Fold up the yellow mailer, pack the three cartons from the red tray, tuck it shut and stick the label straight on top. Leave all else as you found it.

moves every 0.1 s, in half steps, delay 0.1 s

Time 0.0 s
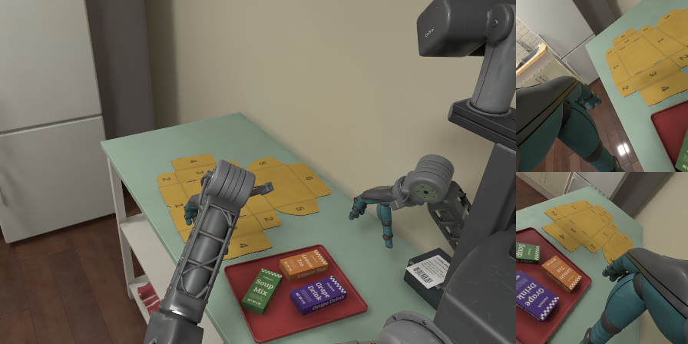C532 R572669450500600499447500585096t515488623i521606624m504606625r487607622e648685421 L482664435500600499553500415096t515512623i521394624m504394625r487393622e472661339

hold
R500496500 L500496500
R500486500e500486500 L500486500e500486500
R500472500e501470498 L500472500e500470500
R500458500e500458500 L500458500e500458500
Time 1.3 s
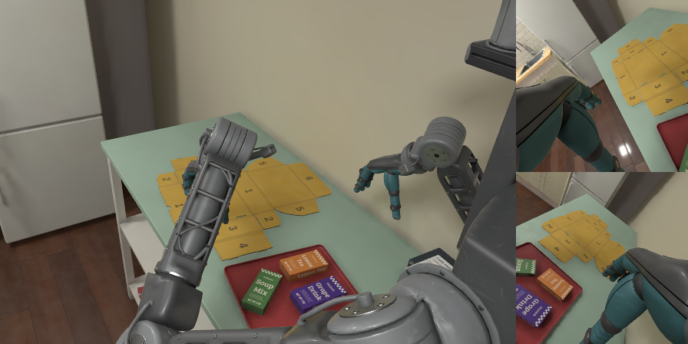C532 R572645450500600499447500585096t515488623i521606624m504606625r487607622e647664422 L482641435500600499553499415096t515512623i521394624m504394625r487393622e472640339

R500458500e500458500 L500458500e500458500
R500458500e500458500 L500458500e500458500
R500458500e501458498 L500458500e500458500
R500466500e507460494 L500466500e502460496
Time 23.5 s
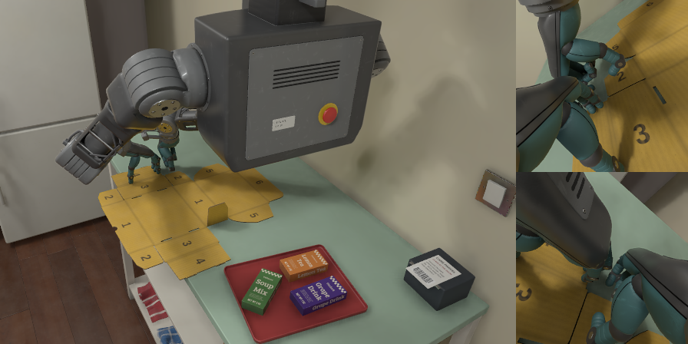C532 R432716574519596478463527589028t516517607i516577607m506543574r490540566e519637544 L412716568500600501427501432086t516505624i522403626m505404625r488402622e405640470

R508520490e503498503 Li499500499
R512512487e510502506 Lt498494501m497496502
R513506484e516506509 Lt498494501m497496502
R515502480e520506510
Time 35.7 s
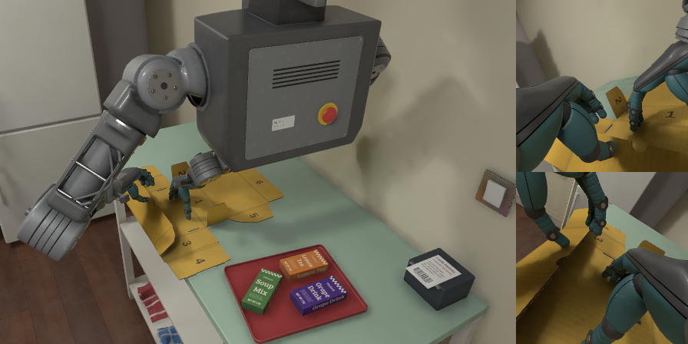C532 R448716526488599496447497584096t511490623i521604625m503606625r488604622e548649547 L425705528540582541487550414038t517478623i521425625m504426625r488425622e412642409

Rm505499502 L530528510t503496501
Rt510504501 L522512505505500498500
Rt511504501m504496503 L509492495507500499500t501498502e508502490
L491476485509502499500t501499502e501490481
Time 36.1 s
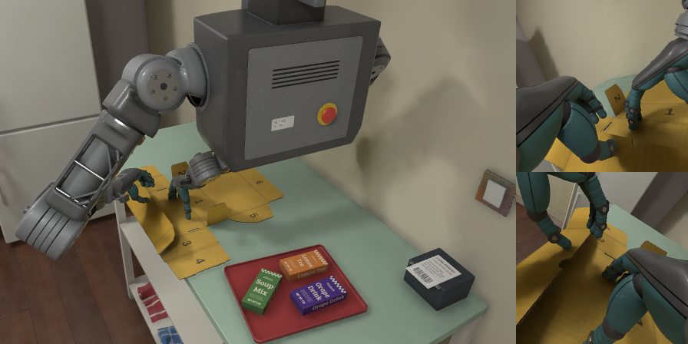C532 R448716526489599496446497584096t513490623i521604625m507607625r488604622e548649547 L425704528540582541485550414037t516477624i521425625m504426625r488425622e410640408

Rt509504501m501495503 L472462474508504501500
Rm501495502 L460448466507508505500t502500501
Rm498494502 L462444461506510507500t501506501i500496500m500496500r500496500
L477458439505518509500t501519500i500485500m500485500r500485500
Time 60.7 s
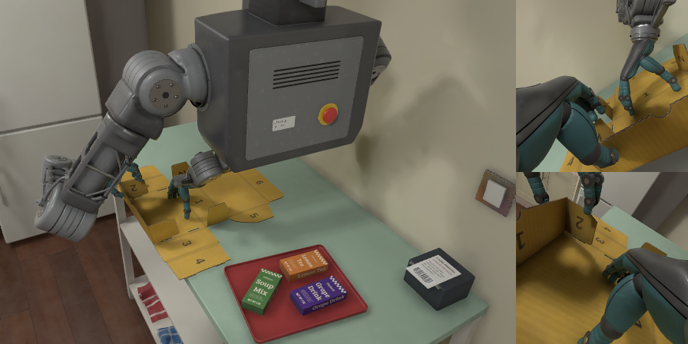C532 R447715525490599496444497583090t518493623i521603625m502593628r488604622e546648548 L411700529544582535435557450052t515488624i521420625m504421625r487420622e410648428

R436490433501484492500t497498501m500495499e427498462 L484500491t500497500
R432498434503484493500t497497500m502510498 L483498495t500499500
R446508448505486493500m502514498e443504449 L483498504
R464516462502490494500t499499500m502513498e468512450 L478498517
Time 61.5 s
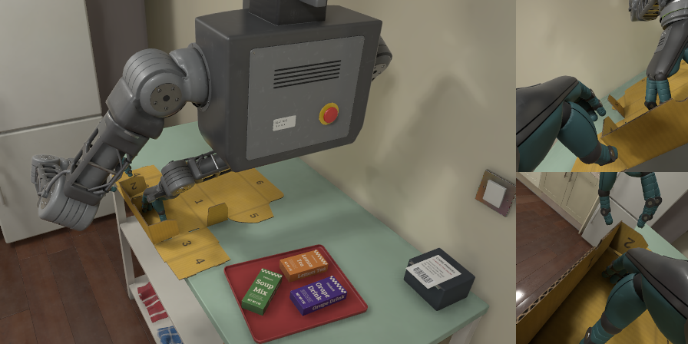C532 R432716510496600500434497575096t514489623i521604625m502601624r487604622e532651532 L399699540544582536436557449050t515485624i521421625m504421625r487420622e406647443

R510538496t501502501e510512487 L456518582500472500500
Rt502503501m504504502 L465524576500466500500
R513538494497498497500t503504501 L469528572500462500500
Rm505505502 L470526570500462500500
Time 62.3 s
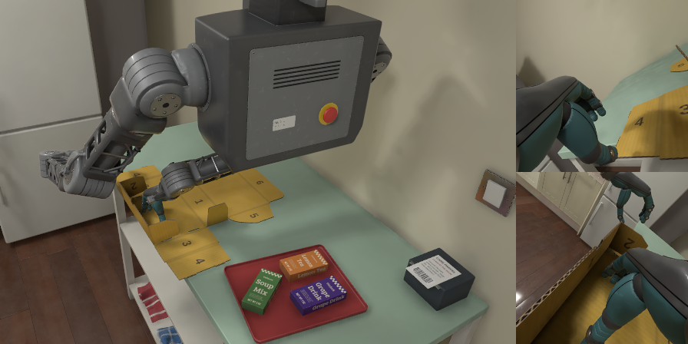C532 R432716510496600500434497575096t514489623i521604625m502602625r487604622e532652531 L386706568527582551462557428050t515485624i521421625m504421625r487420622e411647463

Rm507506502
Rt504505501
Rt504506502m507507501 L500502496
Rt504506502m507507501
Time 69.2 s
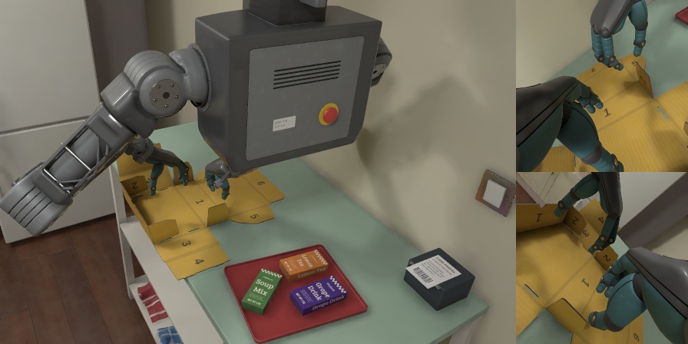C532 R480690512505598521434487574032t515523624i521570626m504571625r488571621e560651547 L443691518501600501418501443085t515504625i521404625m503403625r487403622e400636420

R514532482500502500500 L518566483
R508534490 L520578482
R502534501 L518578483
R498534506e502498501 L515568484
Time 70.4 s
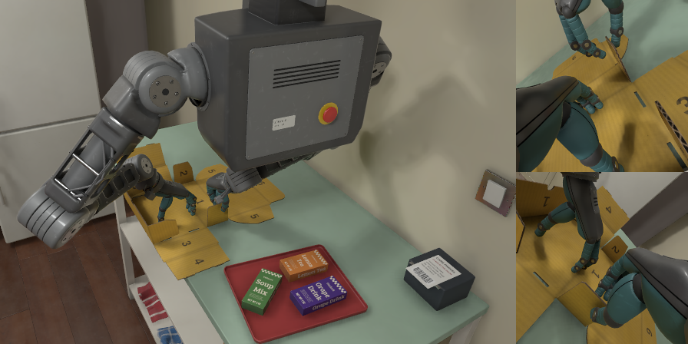C532 R480702512505598521435487574015t515531625i521559626m504562625r488563621e562652545 L449716513500600502418501443088t514507623i520404625m503404624r487403622e407642418

Rt500505500i500494500m500495500r500495500 Lt501493501m501499502
Rt500505500i500494500m500495500r500495500 Lm501499502
Rt500505500i500495500m500495500r500495500 Lt501492501
Rt500505500m500495500r500495500 Lt501492502m501499503
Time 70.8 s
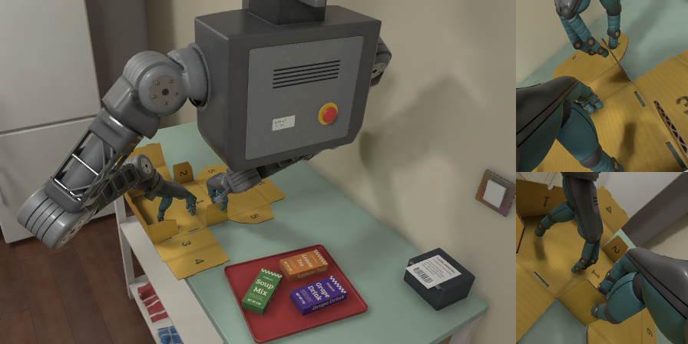C532 R480703512505598521435487574005t515536625i521553626m504557625r488557622e562652545 L448716513500600502418501443088t514506623i521403625m504403624r487403622e407642418

Rt500500499i500498499m500495500r500495500 Lt501492502
Rt501508497i500493497m500499499r500492500 Lt501491502
Rt502521492i499486495m500497498
Rt504535484i498483492m500494496 Lt502490502
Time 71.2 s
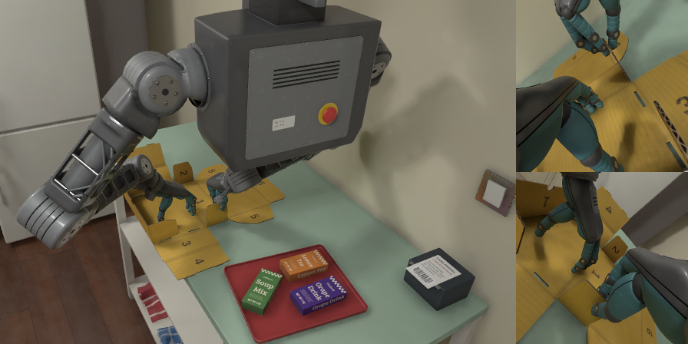C532 R480702512505598521435487575002t515535625i521549625m504552625r487550622e562652545 L448716513500600502418501443088t514506624i521403625m504403625r487403622e407642418

Rt505539481i498481491m501493496 Lt502489502
Rt504536482i497478490 Lm502498503
Ri496477489m501494497 Lt502488502
R496496494 Lt502488502
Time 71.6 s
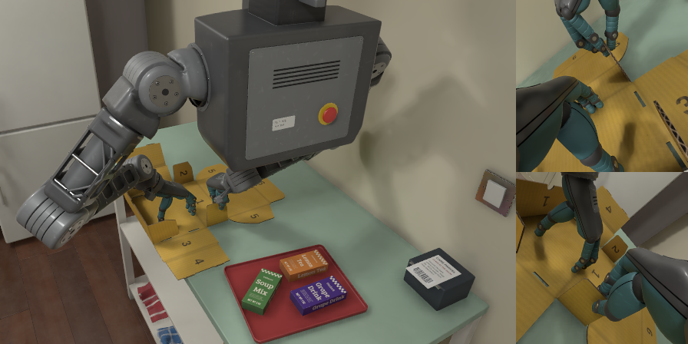C532 R480703512505598521435487575000t516539624i521551626m505550623r488547622e562652545 L448716513500600502418501443088t515506624i522403625m504403625r487403622e407642418

R487488488 Lt502488502
R478484480 Lt502487501
R472484478
R469486476 Lt502486501
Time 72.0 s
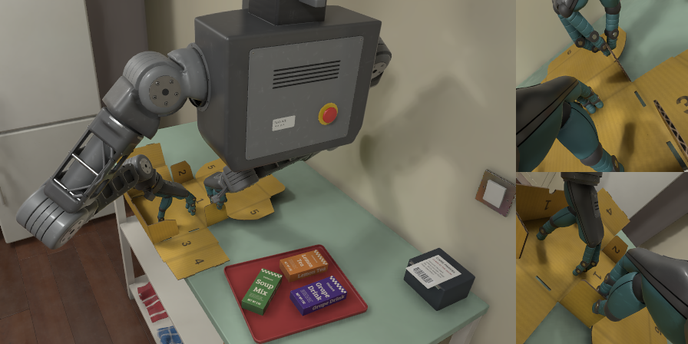C532 R478701510506597522435487575000t515538624i522551626m505550623r488547622e558653543 L448716513500600503418502443088t515506624i522403625m504403625r487403622e407642417

R466492473
R462496472499498502500 Lt501485502m501498502
R462498472500498500500t507535482r501496498e459504479 Lt501484502
R462504472e459502479
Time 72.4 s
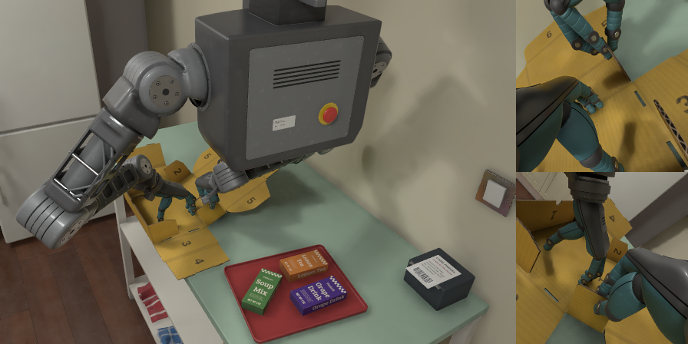C532 R472699507507597523435487575000t512538624i522551626m505550623r487547622e551654539 L448716513500600503418502443088t515506624i522403625m504403625r487403622e407642417

R462510472499498502500e463502479 Lt502483502
R464514471t510535482
R467518474 Lt502482502
R469522475t512535482r501494497
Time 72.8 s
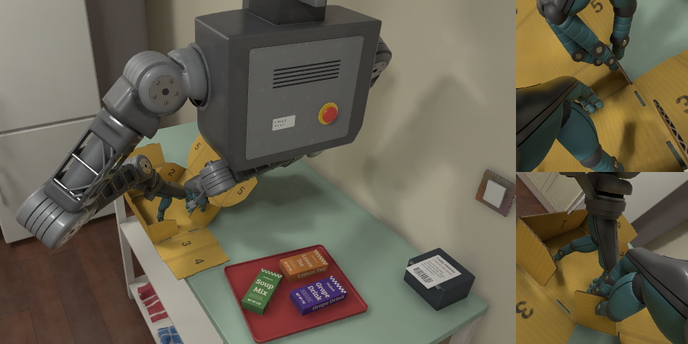C532 R465700503509597524435488575000t511538624i522551626m505550623r487548622e544655534 L448716513500600503418502443087t515505624i522403625m504403625r487403622e407642417

R473526476
R474530479 Lt502482502
R478534480t513536482m500495498 Lt502481503
R485534483
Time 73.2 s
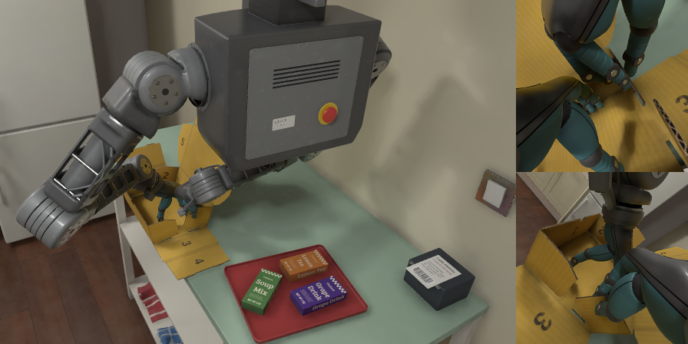C532 R459704499509597524434488575000t511538624i522551626m505550623r487547621e540655529 L448716513500600502418501443087t515505624i522403625m504402625r487403622e407642417

R496534488t514536481i497476488
R504534491 Lt501489501i499501500m500499500
R510538491t509535482i497477489r502495498 Lt500488501i499507501m500503499
R514538493 Lt501478500i499514501m500508498
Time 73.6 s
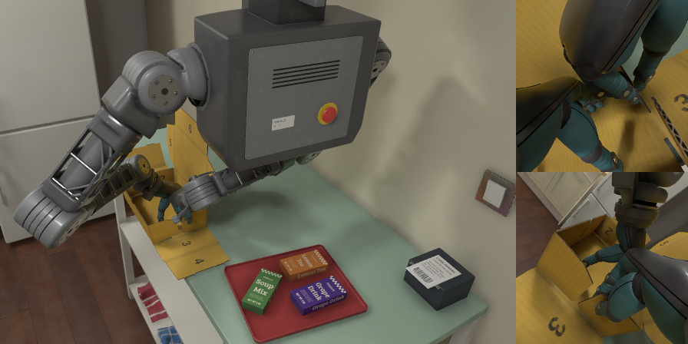C532 R457707498508597524435487574000t511539624i520552626m505551623r487548621e539656527 L447715513500600502418502443084t515500625i521403625m504400627r487403622e407641417

R515534495497500501500 Lt501466498i500520501m500511499
Lt501472499i500512501
Lt501481500i500504501m500503500
Lt501487500i500500501m500499499
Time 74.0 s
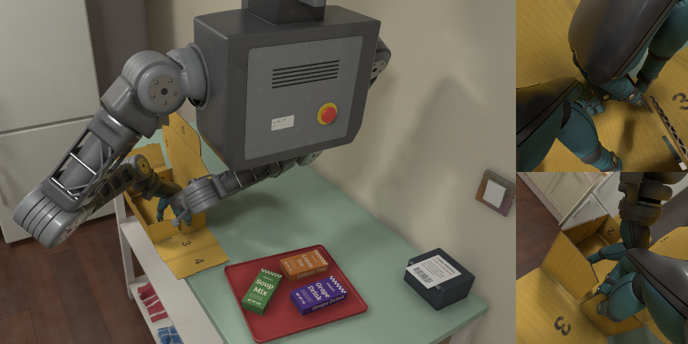C532 R456708497508597524435487575000t510540623i521552626m505551623r487549622e539656527 L447715512500600502418501443072t515499625i520414627m504410626r487403622e407642417

L514534493t501488501i500498500m500498500
L511512500t500495501i501493500m500494500r500499500
L504478506t500503500i501489499m500491500r500498500
R515528500 L498436510t500507499i501487498m500491499r500497500
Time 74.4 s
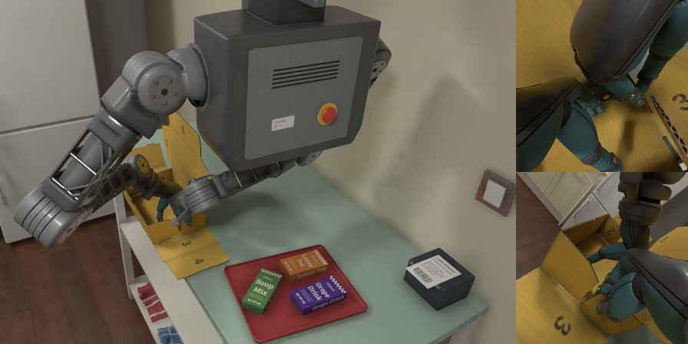C532 R457708497508597524435487575000t510540623i521553626m505551623r487549622e539656527 L447714512501600500418501443074t515497626i521408627m504409626r487402622e406641418

Re506498507 L488398514t500509499i500492499m500490499
L484384513m500490498
L474392517500496500500t500489500i500512500m500510500r500510499
L457408526500486500500t500488500i500512500m500511500
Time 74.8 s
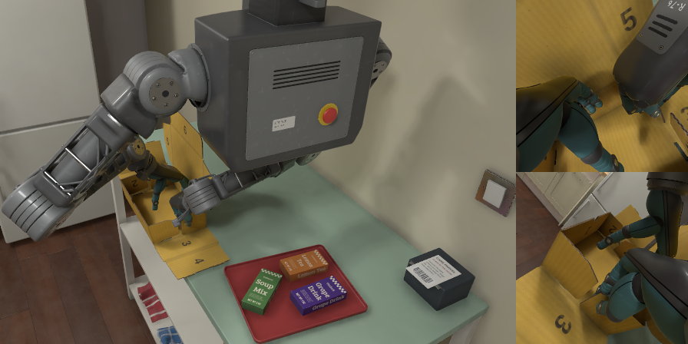C532 R457708497508597524435487575000t510540623i521553626m505552623r487549622e538656527 L444695515501600501418501443091t515506625i521400626m504400625r487400622e399635418

L441432539500476500500m500512500r500511500
L430456551498468499500t500498500i500503500m500505500
L425474558498464499500t500497500i500504500m500504500r500505500
L422480559500462500500t500493500i500504500m500502500
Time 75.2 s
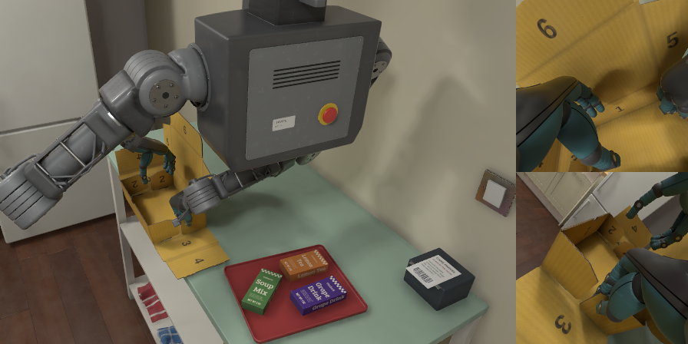C532 R457708497508597524435487575000t510540623i521553626m505552623r487549622e538656527 L431683524501600500430500429066t515494625i521413626m504413625r487412622e395632422

L423482557500462500500t500498500m500502500
L423482557500462500500t500496500i500503500m500503500
L432484561497460501500t501487498i500509499m500507499r500506500e505520541
L447488563496462500500t500497500i500505500m500505500r500505500
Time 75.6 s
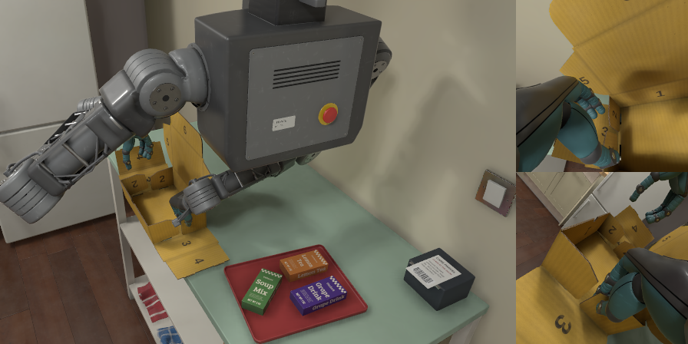C532 R457708497508597524435487575000t510540623i521553626m505552623r487549622e538656527 L414678536500600500452500412058t515489625i521417626m504417625r487415621e395634429

L466496564492462499500t500498500m500504500r500505500
L476502564490464498500
L486506566489464495500
L488506566489464495500
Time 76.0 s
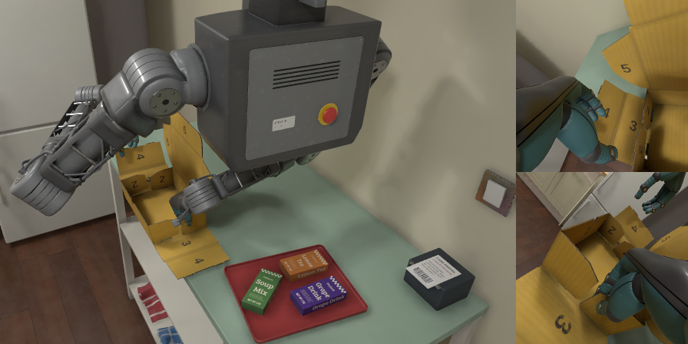C532 R457708497508597524435487575000t510540623i521553626m505552623r487549622e538656527 L407677549503600494477495403049t515485625i521421626m504422625r488421621e398639443

L490506567488464497500
L491506565488464497500
L491506565488464497500
L489506565488464497500
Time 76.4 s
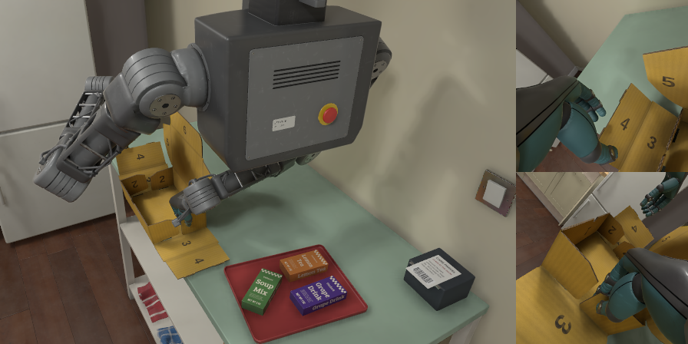C532 R457708497508597524435487575000t510540623i521553626m505552623r487549622e538656527 L404678563508599486503486401049t515485625i521421626m504422625r488421621e402641459

L488506566488464497500
L489508565489464495500
L493526553491468496500
L500556532493476497500
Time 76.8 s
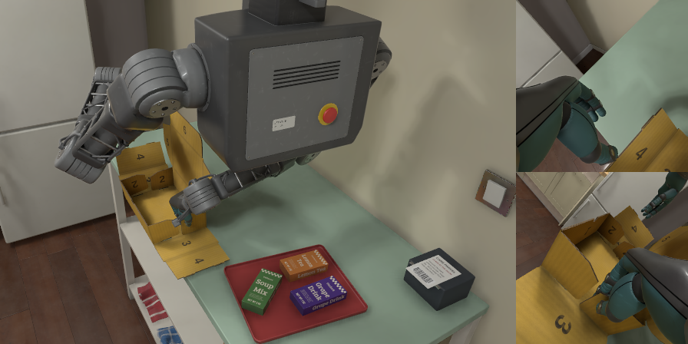C532 R457708497508597524435487575000t510540623i521553626m505552623r487549622e538656527 L402679577515597481527477406049t515485625i521421626m504422625r488421621e407639475

L505574509494486500500
L509572493497494501500
L508550490
L507526494
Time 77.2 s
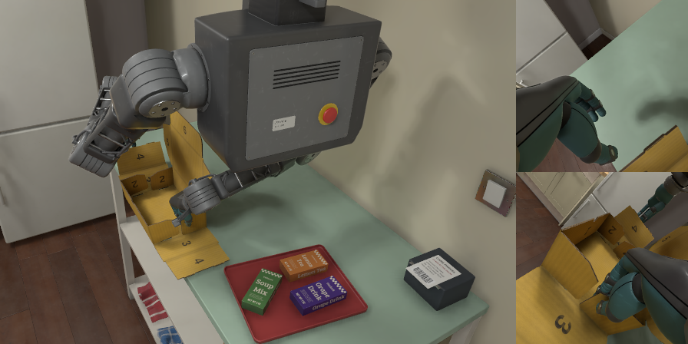C532 R457708497508597524435487575000t510540623i521553626m505552623r487549622e538656527 L402693578517596479536474410049t515485625i521421626m504422625r488421621e411641476

hold
hold
hold
hold
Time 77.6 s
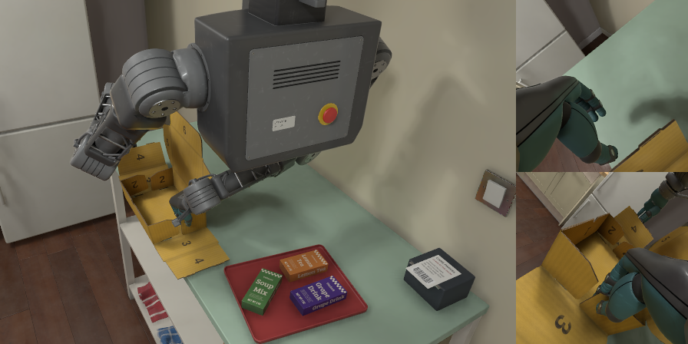C532 R457708497508597524435487575000t510540623i521553626m505552623r487549622e538656527 L403694578517596479535474410049t515485625i521421626m504422625r488421621e411642476

hold
hold
L503502497
hold
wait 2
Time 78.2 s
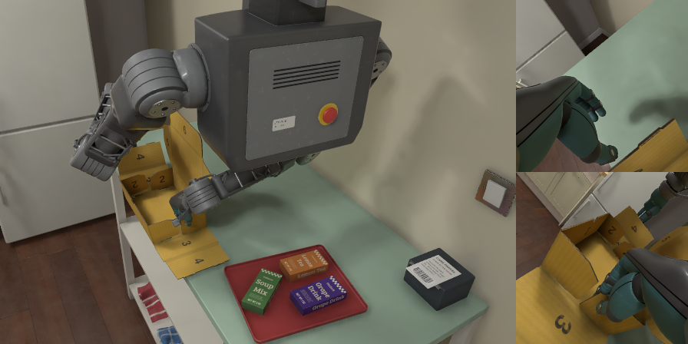C532 R457708497508597524435487575000t510540623i521553626m505552623r487549622e538656527 L403694578517596479535474410049t515485625i521421626m504422625r488421621e411642476

L510510485
L519516469
L524506456496500498500
L526488457495498496500
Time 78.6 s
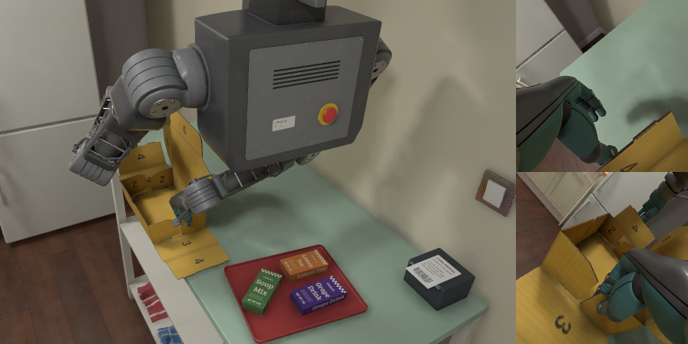C532 R457708496508597524435487575000t510540623i521553626m505552624r487549622e538656527 L406696573517596479535474410048t515485625i521421626m504422625r488421621e411644471

L525478459493496495500
L526480457491496496500
L527484455489496495500
L530490454487496495500
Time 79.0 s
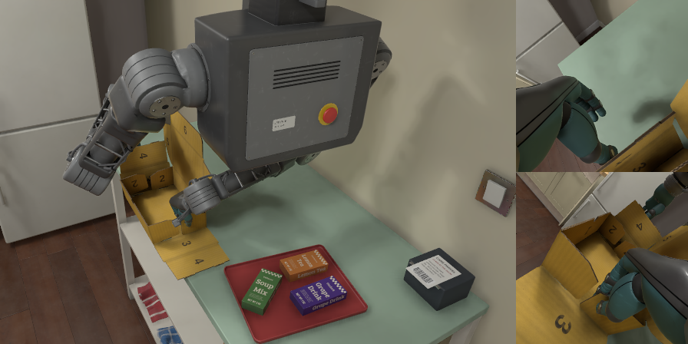C532 R457708496508597524435487575000t510540623i521553626m505552623r487549622e538656527 L411691564520594474537468413048t515485625i521421626m504422625r488421621e409646465

L530496454487496495500
L529502456489496495500
L527510455488496493500
L526518457486494492500
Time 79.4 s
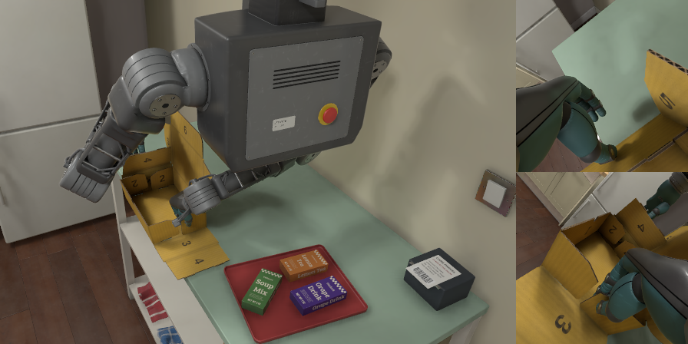C532 R457708496508597524435487575000t510540623i521553626m505552623r487549622e538656527 L417691553526590466539458418046t515483624i521421626m504422625r488421621e410647460

L525526459484494491500
L524534462484494491500
L516536472488496493500t500505500
L509534482493498497500t500503500r500503500
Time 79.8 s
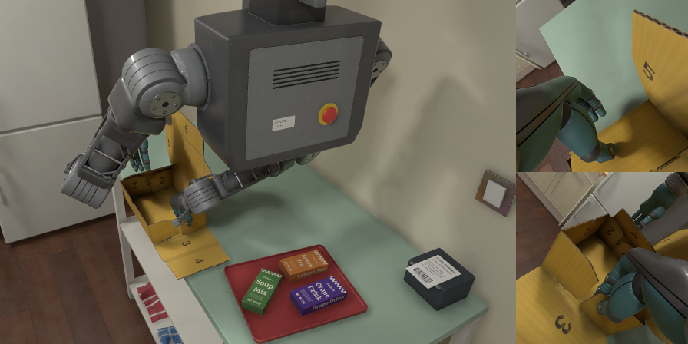C532 R457708496508597524435487575000t510540623i521552626m505552624r487550622e538656527 L420697547531586459539449423045t515482624i521421626m504422625r488421621e411649458

L505534487500500500500t500495499i500505499m500502499
L505534487507500505500t501483497i500510498m500505499r500506500
L505532487520502510500t502470492i500517497m500509498
L505526489530504516500t504457483i500523494m500513497r500504500
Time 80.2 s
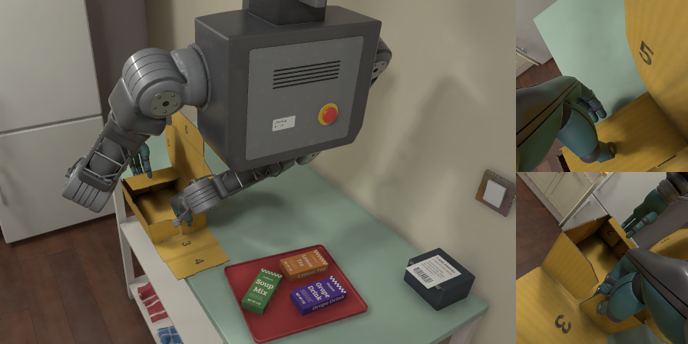C532 R457708496508597523435487575000t510540623i521552626m505552624r487550623e538656527 L421701546529589463540454421033t516476623i521430624m504426624r488426621e412650453

L504526491534508516500t503467488i500516496m500509498
L506526491531510515500t502476492i499516496m500508499r500506500
L506520491518506509500t501481493i499513497r500507500
Lt500489497i499507500m500502501
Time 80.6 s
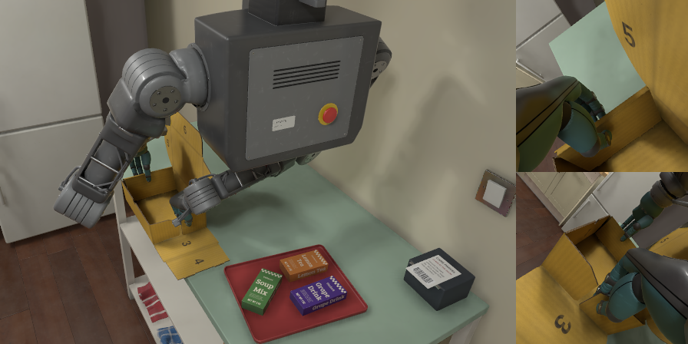C532 R457708496508597523435487575000t510540623i521552626m505552624r487550623e538656527 L420704546518597482540476412011t517462621i521437622m504437622r488432621e412651442

L506516491500502500500t499498500i500502501m500498501
Lt499502501i500499502m500497502
Lt499504501i500498501m500496501
Lt499506502i500498501m500496501
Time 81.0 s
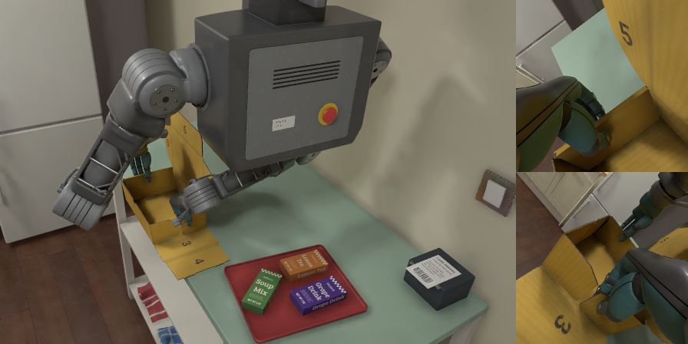C532 R457708496508597524435487575000t510540623i521552626m505552624r487550623e538656527 L421705546518597483540477411018t516466622i521434624m504434624r488434621e412651441

Lt499506502i500499501
Lt500505501i500499501
hold
Lt500502500
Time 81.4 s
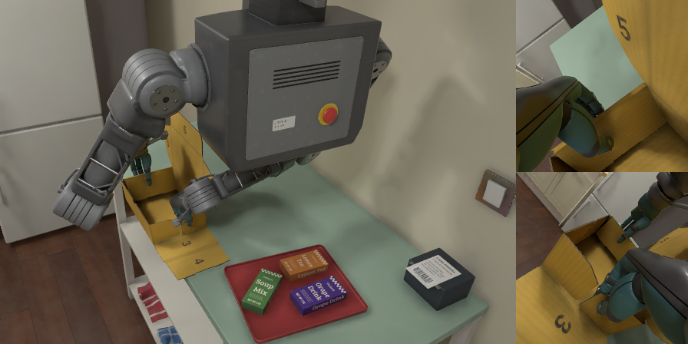C532 R457708496508597524435487575000t510540623i521552626m505552624r487550623e538656527 L421705545518597482540476411025t515472624i521431625m504432624r488434621e412651441

Lt500499500i500502499m500501500r500503500
Lt500499501m500501501
L503508497502500501500t500497500i500505499m500502500
L503516497510504506500t501488497i500510498m500504499
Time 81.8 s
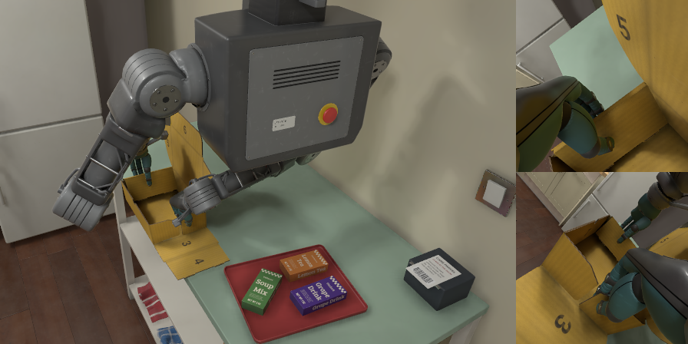C532 R457708496508597524435487575000t510540623i521552626m505552624r487550623e538656527 L421705545518597483540477411025t515472624i521432625m504432625r487436622e412651441

L504526495518508509500t502479493i500514497m500506498r500503499
L506532491522508509500t502482494i500511497
L506534491519506508500t502484494i500511497m500504499r500503499
L508530490513506505500t503475489i499517494m500506498r500504499
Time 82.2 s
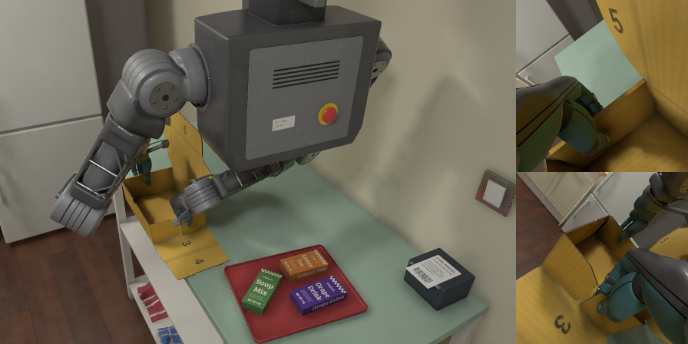C532 R457708496508597523435487575000t510540623i521552626m505552624r487550623e538656527 L420708546511599496537492407010t516463621i521438623m504438623r488439621e413651435

L507530492507504503500t504469483i499518493m500507497r501504499
L505528493504502502500t504468483i499520493m500507497r501504499
L504528495t504468483
L503528499
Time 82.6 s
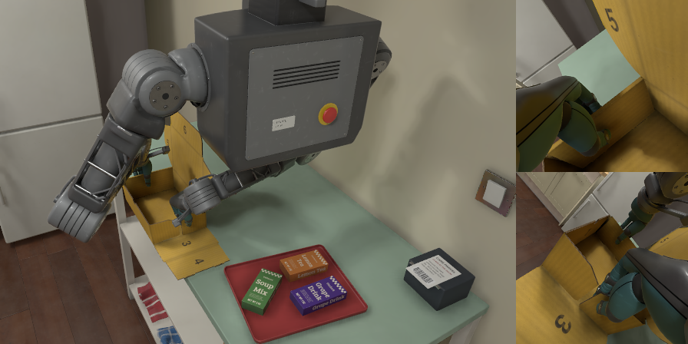C532 R457708496508597524435487575000t510540623i521552626m505552624r487550623e538656527 L420708546510600501535498406007t516462621i520438624m504440622r488443620e414651432

Li500520492m501507498r500503499
L500528500
L499528502
L501528503t504467482m500506497r500501500
L501528503
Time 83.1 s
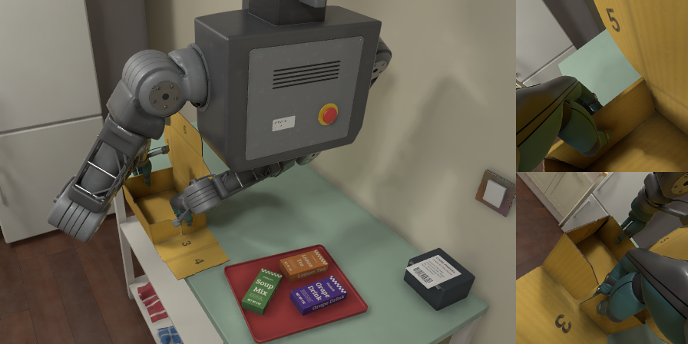C532 R457708496508597524435487575000t510540623i521552626m505552624r487550623e538656527 L420708546510599501535497407007t517463621i522440623m504441623r488444620e414651433

L501528503r500499501
hold
Lr500498501
hold
Lr499497500
hold
Lr500501500
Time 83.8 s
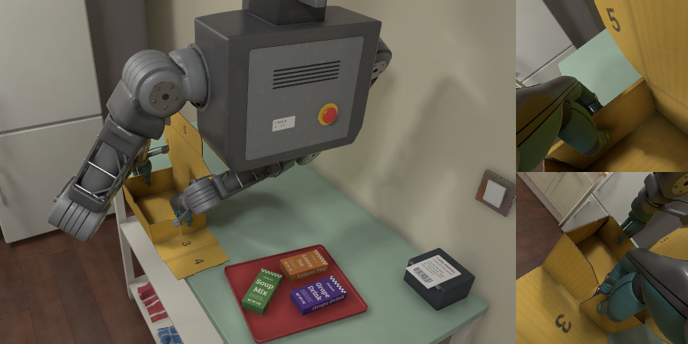C532 R457708496508597524435487575000t510540623i521552626m505552624r487550623e538656528 L420708546510599501535497407007t517463621i522440623m504442623r487440621e413651433

Lr501504499
hold
Lr500500499
L501526503
L501520503
L501514503r500502500e495498507
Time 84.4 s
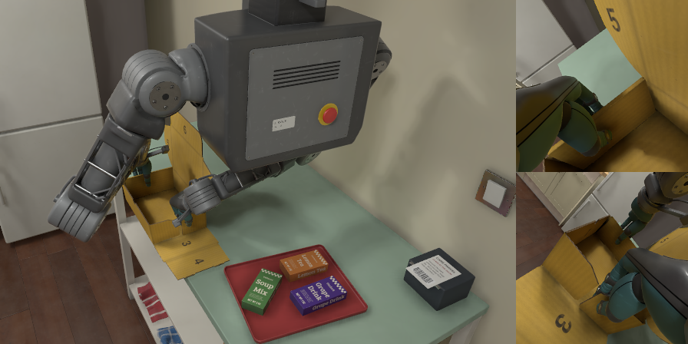C532 R457708496508597524435487575000t510540623i521552626m505552624r487550623e538656528 L420708546510599500535497407007t517463621i522439623m504441623r488442620e413651433

L501508503
L501504503
L500504504r500499501
L500504504
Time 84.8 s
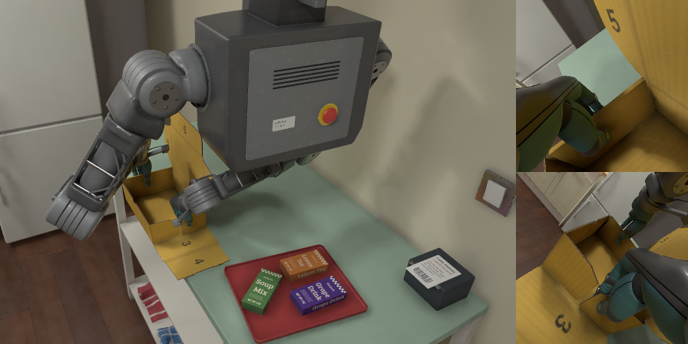C532 R457708496508597524435487575000t510540623i521552626m505552624r487550623e538656528 L420708546510600500535496407007t517462621i522439624m504441623r488443621e412651433

Lr500498501
Lr500497501
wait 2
L500502504i498520492r500501499
hold
L500500504r500503499
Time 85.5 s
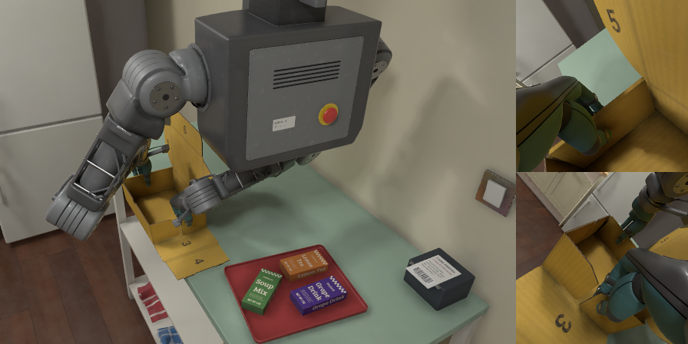C532 R457708496508597524435487574000t510540623i521552626m505552624r487550623e538656527 L420708546510600500535496407007t517461621i521439624m504441623r488441621e412650433

Lr500504499
hold
Lt504469483i499524490m501511496r500504499
hold
